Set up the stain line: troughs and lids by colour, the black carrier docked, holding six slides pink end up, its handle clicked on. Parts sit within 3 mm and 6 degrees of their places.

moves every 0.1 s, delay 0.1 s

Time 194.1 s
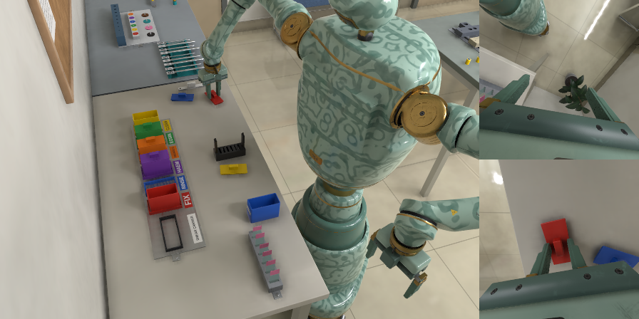C546 R474758596500600499415500448021e515644606 L590719370500600500554500416110e659642372

hold
R500498500
R499493498
R498487493500498500500
R495481479500494500500
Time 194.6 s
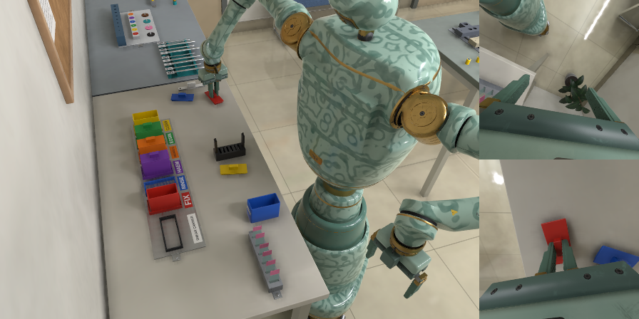C546 R474757596500600500415500448013e515644606 L590719370500600500554500416110e659642372

R492478465500491500500
R489480453501488500500
R487483445500486500500
R486486442500485500500
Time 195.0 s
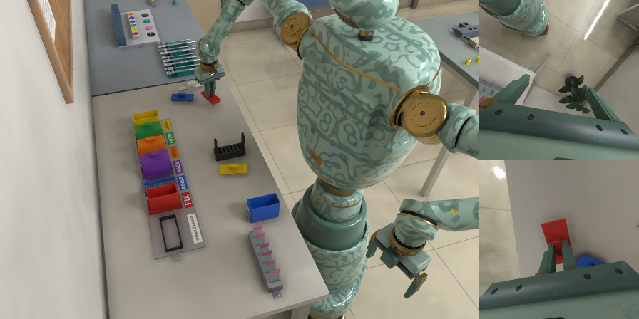C546 R471749582500600500422500438013e515642606 L591719370500600500554500416110e659642372

R486488441500484500500
R487489441500484500500
R487489441499485500500
R486489441499485500500
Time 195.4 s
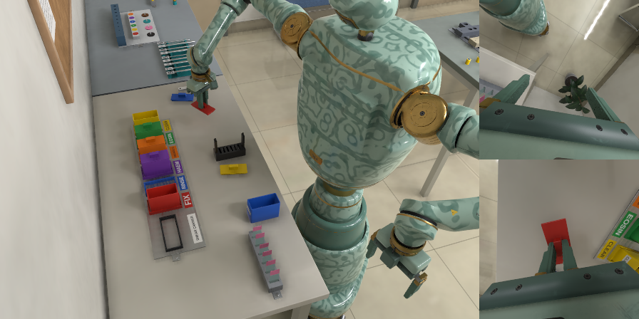C546 R466744561500600501435501424013e507650602 L591719370500600500554500416110e659642372

R486489441500484500500
R486490441500484500500
R486490441500484500500e468527466
R487489441500485500500
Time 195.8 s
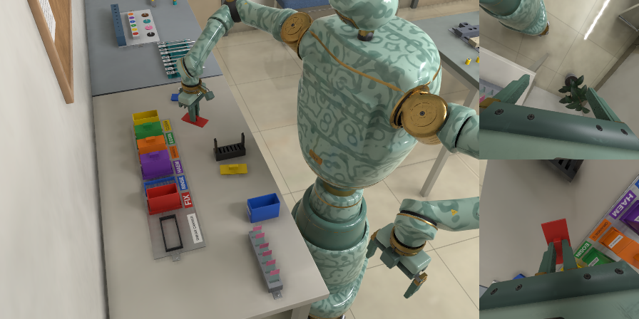C546 R460739533500600500457500410013e495664593 L591719370500600500554500416110e659642372

R487488441500484501500
R487489442500484500500
R487489441500484500500
R487490441500485500500
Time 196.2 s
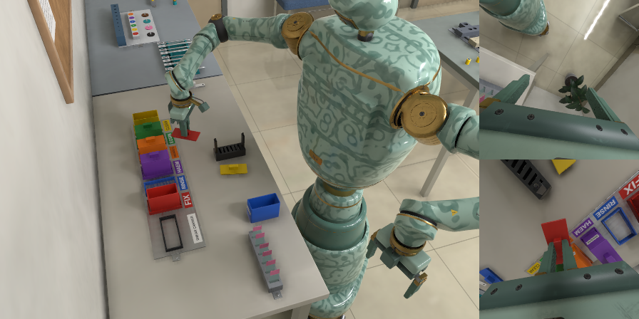C546 R454735509500600501479501402013e482672574 L591719370500600500554500416110e659642372

R487490442500485501500
R487490441499484501500
R486490441499484501500
R486493441500485500500
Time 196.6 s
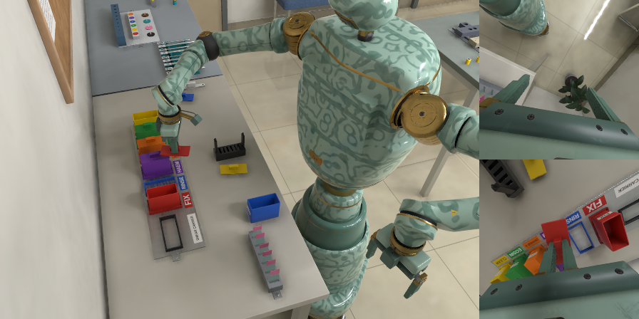C546 R448731484500600501502501400013e474675551 L590719370500600500554500416110e659642372

R487498443500485501500
R488507449499486501500
R490516458499488501500
R493519475499493501500
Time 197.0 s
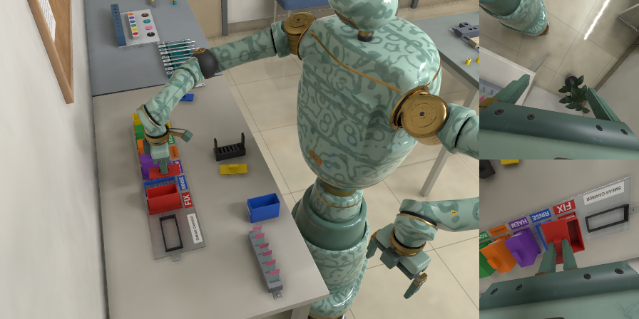C546 R443730459501600501524501403013e473676525 L590720370500600500554500416110e659642372

R497517490
R498511499
R500504501500500500500
hold
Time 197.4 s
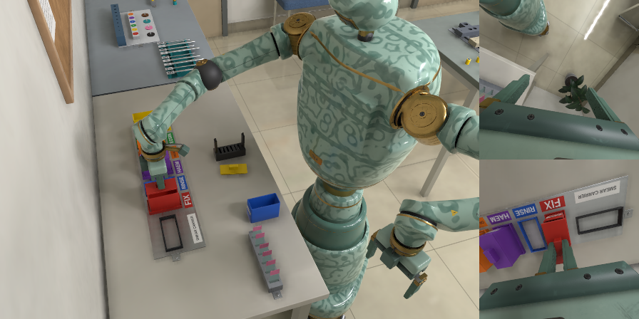C546 R441737452500600501530501405013e476678516 L590720370500600500554500416110e659642372

R500500500
hold
hold
hold
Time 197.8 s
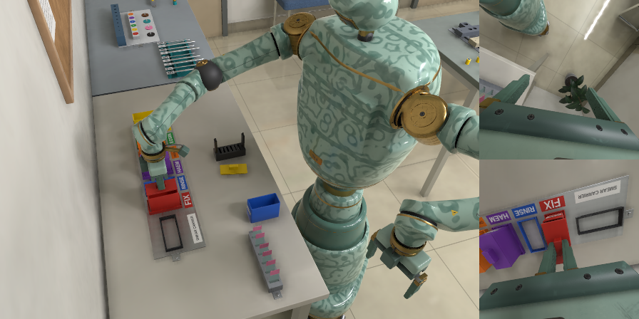C546 R441737452500600501530501405013e476679515 L591720370500600500554500416110e659642372

R500502502500500501500
R500504502499499501500
R500509502
R500512501
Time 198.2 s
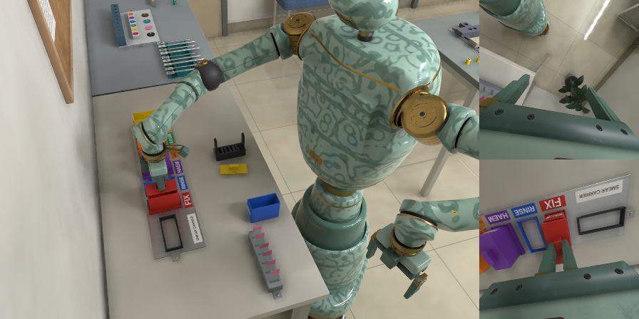C546 R441738453499600500531500405013e476679516 L591720370500600500554500416110e659642372

R500511500
R500507500
hold
hold
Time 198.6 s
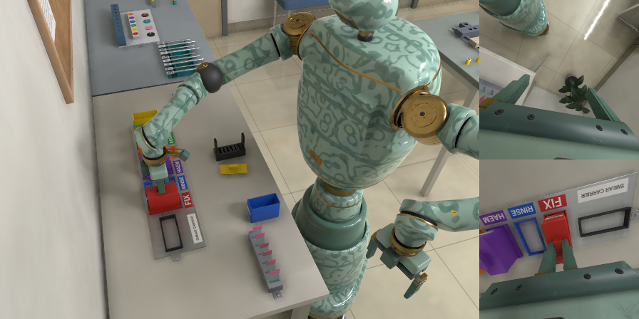C546 R441742453499600500531500405013e477681516 L591719370500600500554500416110e659642372

hold
R500500500
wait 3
R500500500500500500511
hold
R500499500
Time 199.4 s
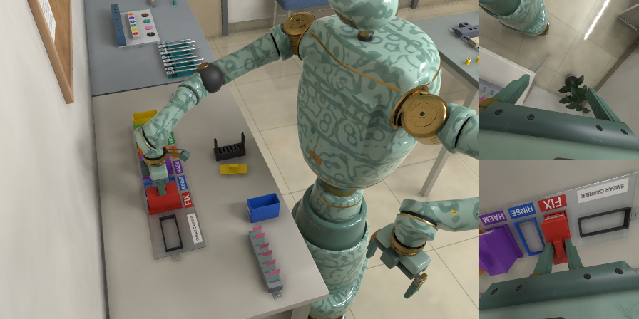C546 R441742453500600500531500405024e477681516 L591720370500600500554500416110e659642372

R501494501
R502487501500500501540
R516482499
R535480496500500500500
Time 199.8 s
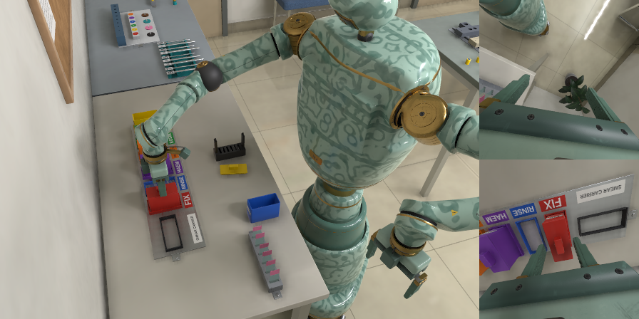C546 R442739453498600500531501405064e476680517 L590720370500600500554500416110e659642372

R552485494
R562493493
R566500493
R566503493501501498500
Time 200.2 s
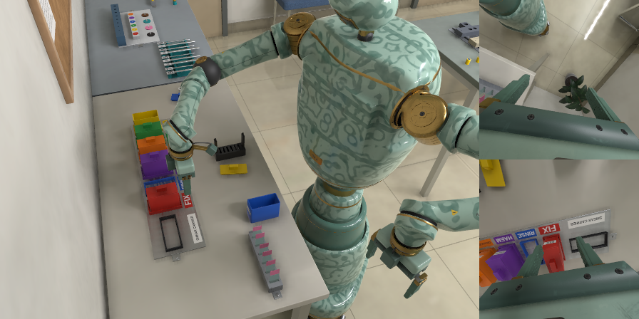C546 R464734450498600500531500405064e475680522 L591720370500600500554500416110e659642372

R566503492
R567503492
R567504492
R566505492
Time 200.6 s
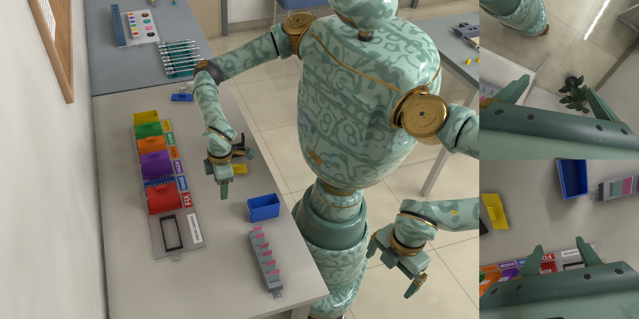C546 R491735448499600500530501405064e476680519 L591720370500600500554500416110e659642372

R563507493e511508475
R557508494e513510475
R542509496e512510481
R526509497
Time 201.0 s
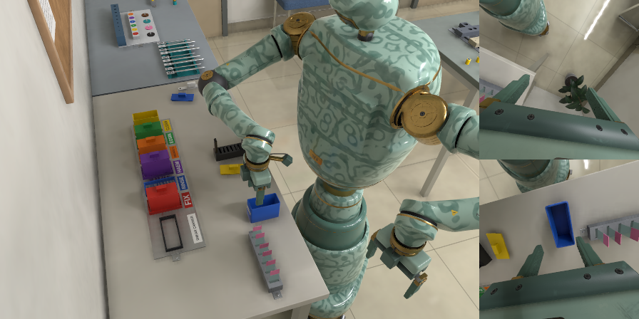C546 R516738445499600501530501405064e480683509 L591720370500600500554500416110e659642372

R511507499
R504503500
hold
hold
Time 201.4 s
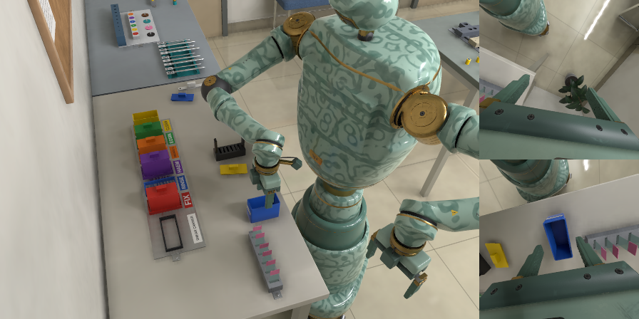C546 R520740445500600501530501405064e482685506 L590720370500600500554500416110e659642372

hold
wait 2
R500504500
R499509500
R499516501
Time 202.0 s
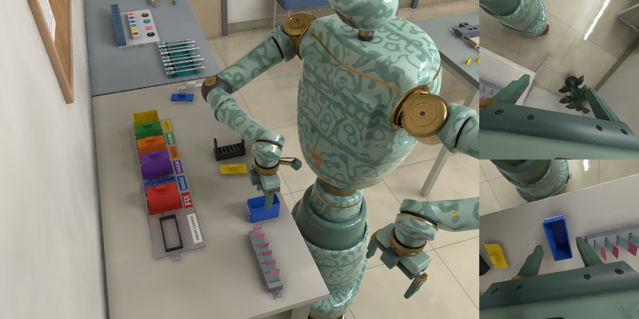C546 R520741444500600501530501405064e483686506 L591720370500600500554500416110e659642372

R500520501500500499500
R500518501
R500512500
R500506500
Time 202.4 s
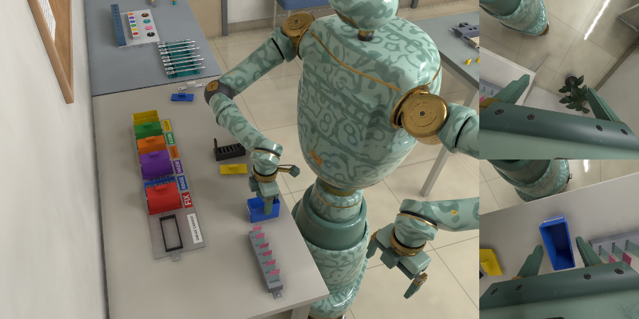C546 R520749445501600501530500405064e484691507 L591720370500600500554500416110e659642372

R501502500499500500476
hold
R500499501500500500500
hold
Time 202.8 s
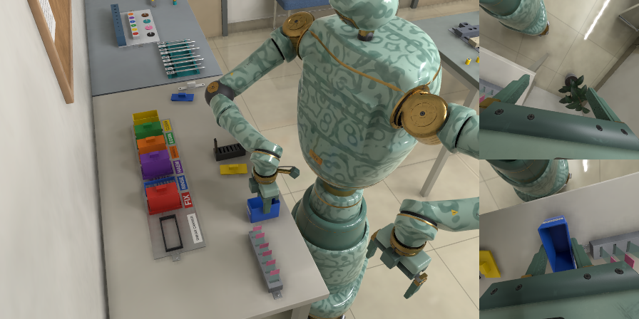C546 R520750445501600500530500405044e485692508 L591720370500600500554500416110e659642372

R500498500
R499492500
R496483501
R486472505
R474463509e483476512
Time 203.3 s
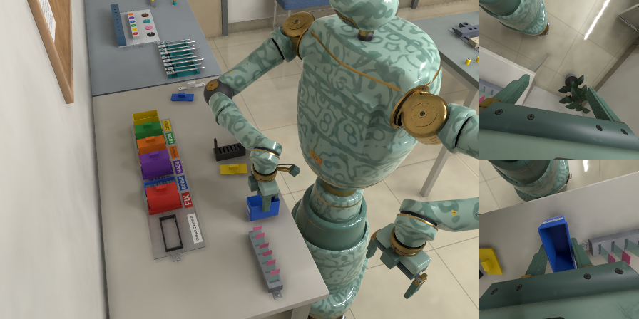C546 R519746445501600500530500405044e484689508 L591720370500600500554500416110e659642372

R460464513e481476522
R449470517e483479529
R443477519e486483534
R441483520e490488533
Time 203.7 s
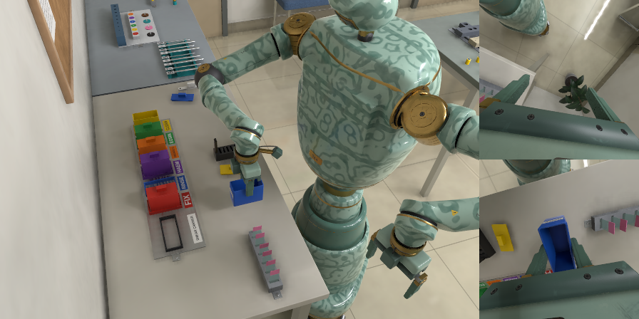C546 R504733449501600500530500405044e476680516 L591720370500600500554500416110e659642372

R440487520
R440487520
R440487520
R440487520
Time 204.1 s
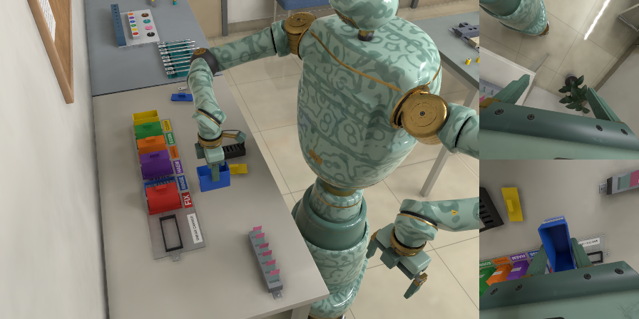C546 R479726457501600500530500405044e472675529 L591720370500600500554500416110e659642372

R440490521500500501500
R440495521
R442508520e502508502
R448522517
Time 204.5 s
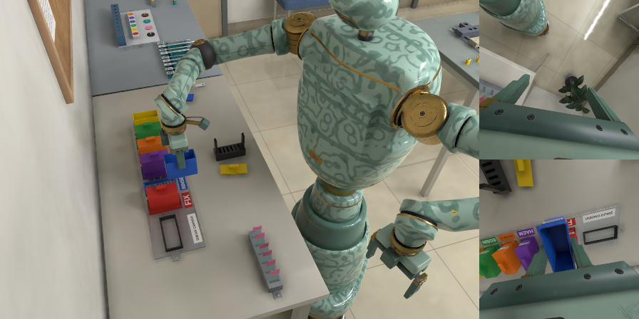C546 R453723466501600500530500405044e471672535 L591720370500600500554500416110e659642372

R463538513
R477544508
R490538503
R497525501
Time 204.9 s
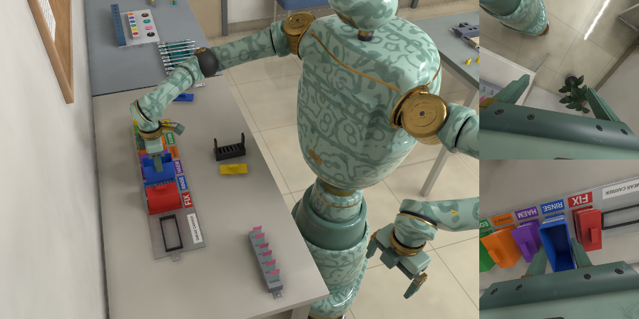C546 R436736471501600500530500405044e473679533 L590720370500600500554500416110e659642372

R500512499
hold
R501500500
hold
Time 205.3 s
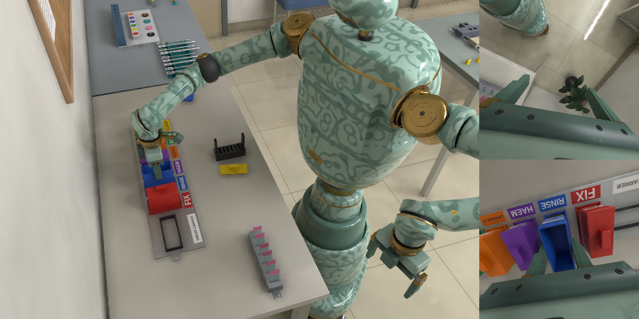C546 R435742471501600500530500405044e475682532 L590719370500600500554500416110e659642372

hold
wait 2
R501502499
R501506499
R501511500500499500500
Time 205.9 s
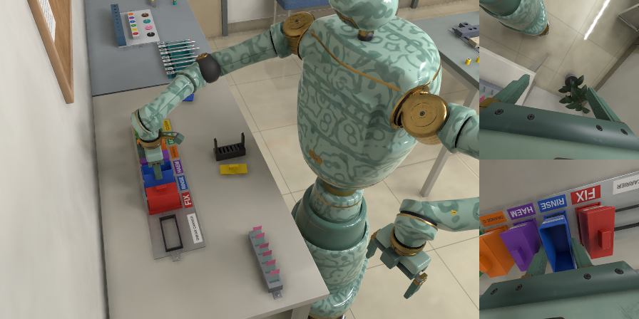C546 R435743471501600500530500405044e475683532 L590720370500600500554500416110e659642372

R500513501
R500512501
R500508500
hold
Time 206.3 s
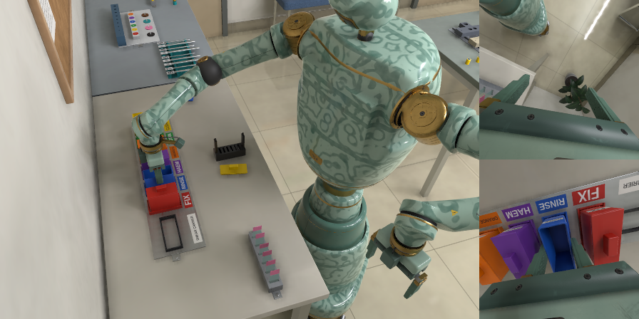C546 R436747471501600500531500405044e476685531 L590720370500600500554500416110e659642372

hold
hold
R501500500500500500512
hold
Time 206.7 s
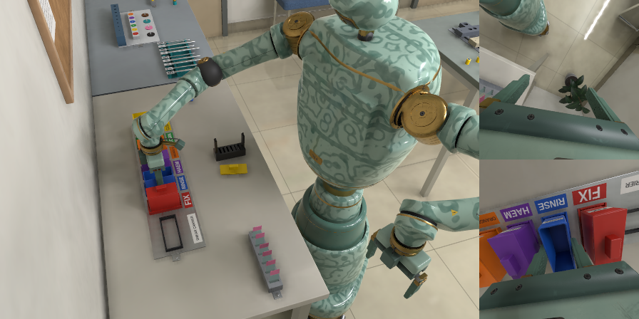C546 R435749471501600500531500405044e476685530 L590720370500600500554500416110e659642372

hold
hold
R500496501
R500489501
R502479501
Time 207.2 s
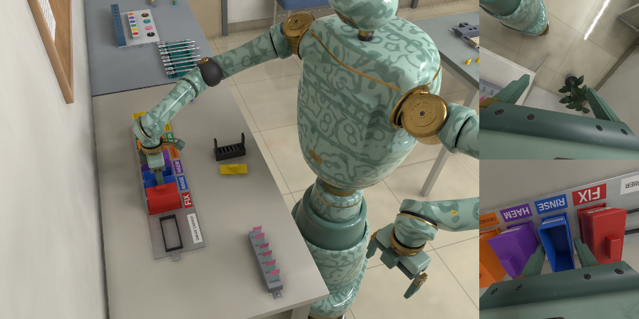C546 R436749471501600500531500405056e476685531 L590720370500600500554500416110e659642372

R505469501500501500500
R517471505500502500477
R537484512500504500500
R552498518500506500500
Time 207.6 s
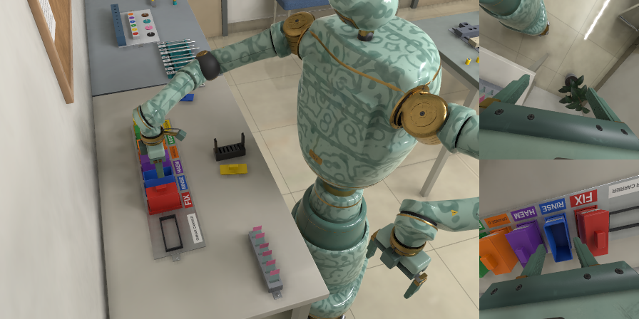C546 R439738472500600500529500404041e474681535 L590720370500600500554500416110e659642372

R557507520501506499500
R558511519501506499500
R558513519500506499500
R558513519500506499500
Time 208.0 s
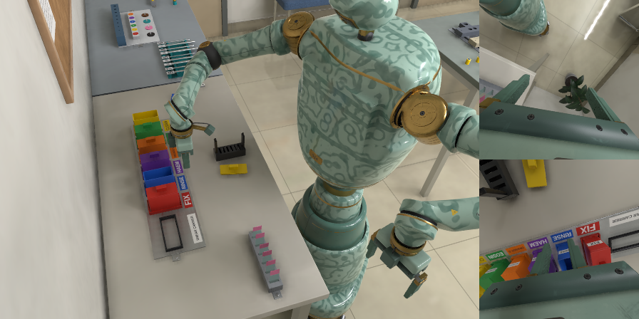C546 R461739480499600501521501402033e476682550 L591720370500600500554500416110e659642372

R558514520500506499500
R555515518500506499500
R550516516500505499500
R539515513501504499500
